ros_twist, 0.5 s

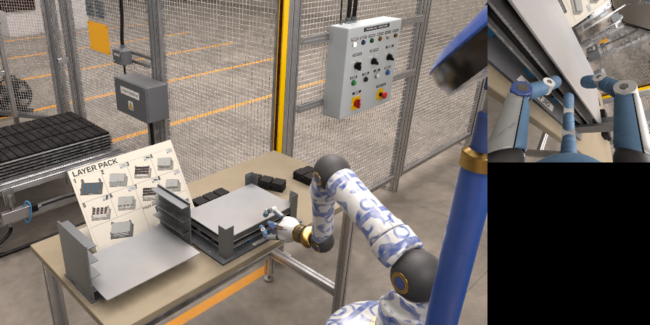R 697 -194 865, 98 -2 -21, 8 -87 48, 30, tips 0 -21 146, 23 15 141, -17 10 147. Base. Camera -293 850 1773, 66 -62 -43, -68 -73 1

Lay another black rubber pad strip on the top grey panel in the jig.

twist: {linear: {x: -0.099, y: 0.020, z: 0.060}, angular: {x: -0.03, y: 0.10, z: -0.02}}
gripper: {position: 0.029}
thumb: {thumb_x: 0.000, thumb_y: 0.000, thumb_z: 0.000}
index: {index_x: -0.001, index_y: -0.003, index_z: 0.010}
middle: {middle_x: 0.000, middle_y: 0.000, middle_z: 0.000}
cmd_vel: {linear: {x: 0.000, y: 0.000}, angular: {z: 0.000}}
